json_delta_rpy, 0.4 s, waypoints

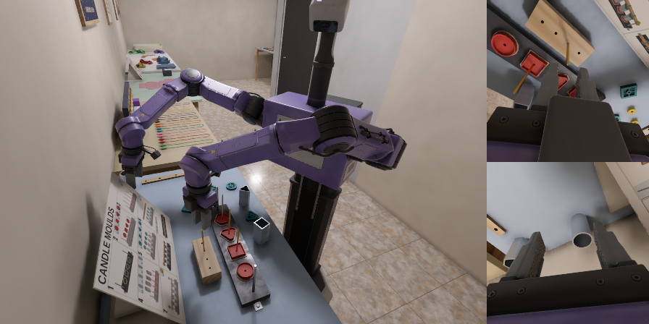R 528 -454 166, 9 -9 -99, 72 69 0, 67. L 502 -91 176, 0 0 -100, 6 -100 0, 27. Base. Camera 826 343 718, -65 -55 -52, -66 75 3

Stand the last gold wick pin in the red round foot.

{"right": {"position": {"x": 66.2, "y": -38.5, "z": -47.9}, "rotation": {"roll": -1.7, "pitch": -1.6, "yaw": 11.5}}, "left": {"position": {"x": 0.4, "y": 0.6, "z": -0.2}, "rotation": {"roll": 0.0, "pitch": 0.1, "yaw": 0.0}}}
